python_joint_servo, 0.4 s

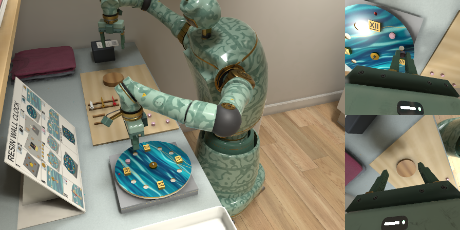R joints 145 62 -102 108 -115 129 -66, 502 -320 164, 1 0 -100, -92 40 -1, 80. L joints 135 58 -105 103 143 -115 83, 543 309 93, -1 -1 -100, 1 -100 1, 14. Torso joints 128. Base. Camera 675 1110 820, -25 -76 -60, -95 31 1
right.servo_j([2.531, 1.082, -1.774, 1.880, -2.015, 2.250, -1.157])
right.gripper.move(0.080)
left.servo_j([2.361, 1.006, -1.827, 1.799, 2.500, -2.006, 1.444])
left.gripper.move(0.014)
torso.move(0.128)
base.move(0.000, 0.000, 0.000)

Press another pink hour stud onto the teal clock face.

left.servo_j([2.328, 1.020, -1.825, 1.810, 2.453, -1.979, 1.426])
left.gripper.move(0.008)
